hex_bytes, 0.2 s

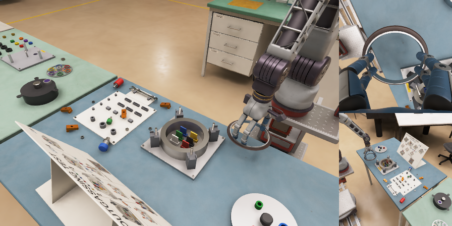R 297 573 586, -1 100 1, -77 0 -64, 93, tips 19 -55 146, 18 54 147, -18 53 147, -18 -54 147. Base. Camera 665, 2 64 77, 100 -2 0

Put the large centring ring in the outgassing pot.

7048ED62D7F38027731A48017F27FF80080D7FE80081A7FB8007F37FF800800800
